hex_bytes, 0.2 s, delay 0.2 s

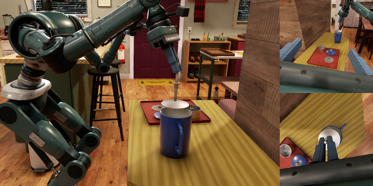R 107 136 677, 39 90 -21, -46 -1 -89, 6. L -8 59 1329, 38 7 -92, -90 24 -36, 110. Base. Camera 399, 0 30 95, 100 -1 0

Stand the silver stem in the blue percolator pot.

779804908800800800FEF800800800800800800000800800800
